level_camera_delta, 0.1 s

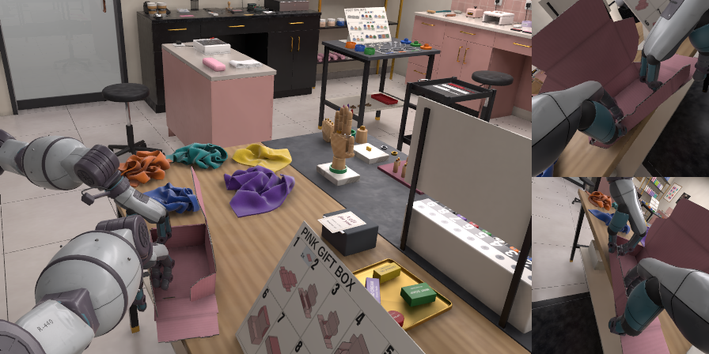R -246 752 914, 0 100 -1, 28 1 96, 61, tips 22 18 153, 29 100 155, 6 99 154. L -281 741 1081, 0 100 0, -100 0 -3, 0, tips 23 -52 152, 30 -70 152, 5 -66 153. Base. Camera 794, 1 44 90, 100 -3 0

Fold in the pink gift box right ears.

R510501505500474501469t502526496i501483498m500493499 L502513500500500501500t503466484i500516493m501510495 B500500500
